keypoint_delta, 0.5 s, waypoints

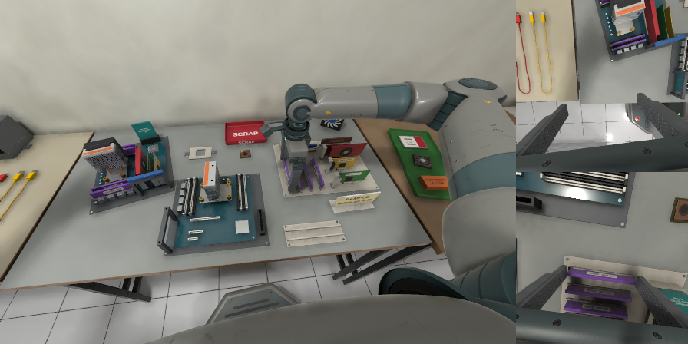R 102 520 412, 1 100 0, -10 0 99, 128. L -555 253 191, 0 100 0, 97 0 23, 128. Base. Head -12 52. Camera 559, 0 79 62, 100 0 0

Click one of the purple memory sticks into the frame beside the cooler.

R501501500497499513500499485 L500500500 B500500500
